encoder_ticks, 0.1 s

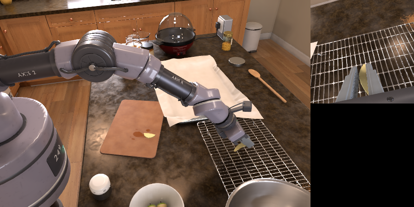R joints 8 75 52 -151 -18 -25, 805 -74 66, 63 3 -77, 1 -100 -2, 18. Torso joints 286. Camera 439 -565 676, 9 78 -62, 99 -16 -5
2134,2897,2645,330,1846,1765,18,286

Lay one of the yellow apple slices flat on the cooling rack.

2143,2972,2539,364,1828,1712,17,286
